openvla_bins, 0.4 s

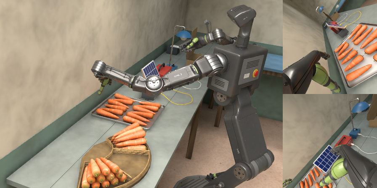R 272 -298 2025, -86 50 -11, -23 -19 95, 96, tips 15 -12 123, 21 106 124, 4 106 125, -13 107 122, -28 104 102. L -211 -35 1817, -25 74 62, -38 52 -77, 96, tips 15 12 123, 23 -106 124, 6 -106 125, -10 -40 66, -21 -39 59. Base. Camera 915, 9 -91 -41

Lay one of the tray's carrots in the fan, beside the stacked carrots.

128 128 128 128 128 128 255 128 128 128 128 128 128 128 128 128 128 128 128 128 128 128 129 133 131 128 132 131 255 128 128 128 128 128 128 128 128 128 128 128 128 128 128 128 128 128 128
